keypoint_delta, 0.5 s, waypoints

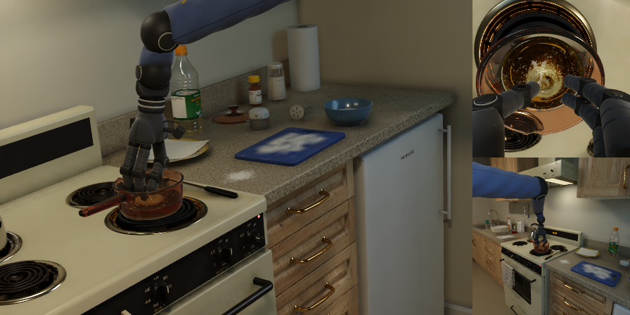R -256 584 1688, -18 98 -5, -43 -12 -89, 34, tips 0 -29 177, 15 28 178, -15 28 178. Camera 656, -3 30 95, 100 8 0

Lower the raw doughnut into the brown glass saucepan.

R515431498502500504498499496t500500500i500500500m500500500
